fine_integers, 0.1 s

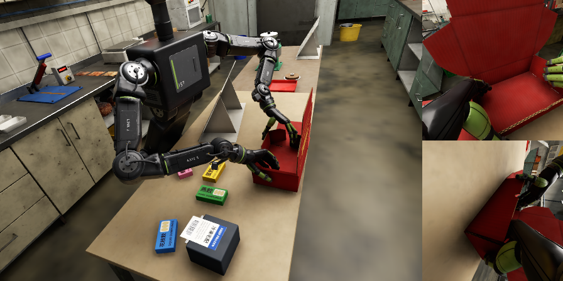R 500 -87 828, 78 -2 -63, -9 99 -14, 14, tips 16 31 124, 21 61 126, 3 59 125, -13 55 122, -27 56 109. L 433 121 837, 10 -49 -87, -99 -13 -4, 96, tips 17 13 121, 21 -107 122, 4 -110 123, -10 -107 121, -31 -107 101. Base. Camera 782 -686 1455, -55 62 -56, 80 59 -14
49955,-8651,82801,-1715,22500,-1125,1360,1580,3148,12400,2138,6079,12574,348,5937,12514,-1306,5531,12224,-2735,5637,10922,43338,12093,83722,20686,-18389,5870,9600,1700,1346,12129,2089,-10748,12242,414,-11021,12252,-964,-10654,12138,-3072,-10656,10091,0,0,0

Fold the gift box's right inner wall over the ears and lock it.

50031,-8709,82774,-1692,22474,-1176,1325,1480,3085,12397,2115,5804,12504,362,5976,12559,-1289,5410,12182,-2692,5707,10922,43207,12109,83472,20627,-18272,5827,9600,1503,1551,12094,2060,-10929,12169,413,-11037,12233,-1241,-10670,12161,-2819,-10425,10242,1,-5,0
